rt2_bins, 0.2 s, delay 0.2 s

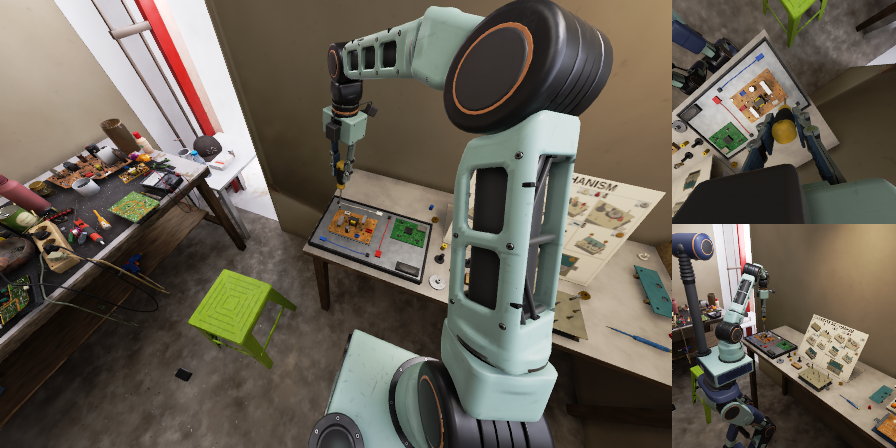R 484 343 1014, -3 2 -100, 36 93 1, 31. Base. Camera -11 163 1462, 56 22 -80, 37 -93 0

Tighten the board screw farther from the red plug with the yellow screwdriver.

0 129 127 126 128 126 174 213 128 128 128
